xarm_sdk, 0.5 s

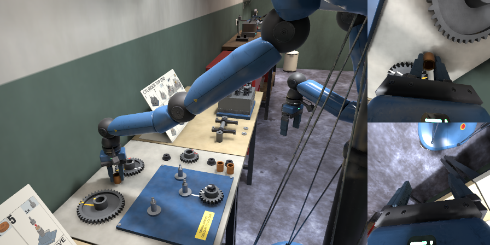R 251 -214 108, 0 0 -100, 0 100 0, 94. L 583 495 24, 0 0 -100, 50 87 0, 29. Base. Camera -303 866 697, 70 -57 -43, -65 -76 -4
right.set_servo_cartesian([250.9, -214.4, 107.6, -180.0, 0.0, -180.0])
right.set_gripper_position(850)
left.set_servo_cartesian([583.1, 494.7, 23.8, -179.9, 0.3, 150.0])
left.set_gripper_position(264)
base.move(0.0, 0.0, 0.0)

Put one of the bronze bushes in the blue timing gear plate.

left.set_servo_cartesian([536.9, 493.5, 68.2, -179.8, 0.3, 150.0])
left.set_gripper_position(172)
base.move(-0.1, 0.1, 0.0)
